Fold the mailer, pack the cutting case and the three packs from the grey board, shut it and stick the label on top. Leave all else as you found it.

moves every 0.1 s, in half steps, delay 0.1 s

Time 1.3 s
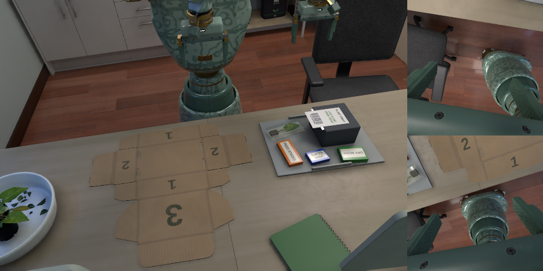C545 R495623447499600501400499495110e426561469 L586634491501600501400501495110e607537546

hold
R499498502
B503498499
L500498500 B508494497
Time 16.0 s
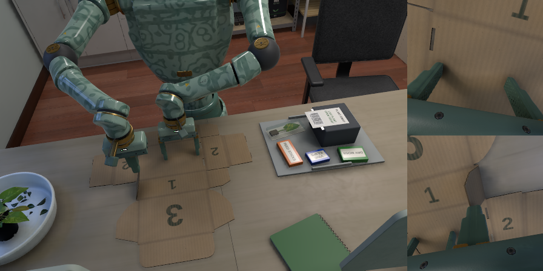C545 R440670391504600500401504487000e391608443 L471688414503598483401501486095e537614441

R432494576502500502500
R433508580
R436520583502500502500
R436526583
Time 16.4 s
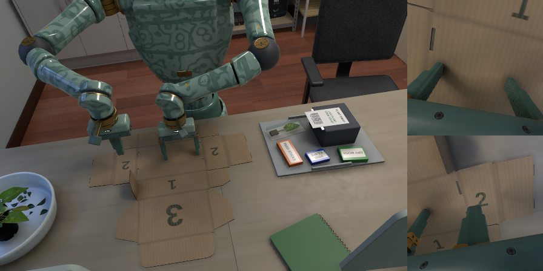C545 R426669407502600499401502487000e371605452 L471688414503598483401501486095e537614441

R441534582
R444538576502500502500
R454542566
R463546554502500502500
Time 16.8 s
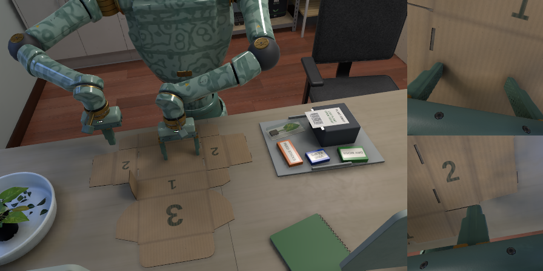C545 R414676424501600499401501487000e356607464 L471688414503598483401501486095e537614441

R472550539
R480550527
R491544516502500502500
R498534508
